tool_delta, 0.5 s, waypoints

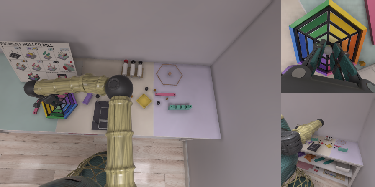R -513 941 284, -1 100 -1, -68 0 73, 22. Base. Camera 1000, 5 93 35, 100 -5 0

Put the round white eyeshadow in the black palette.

R500500512500499500490 B500500500
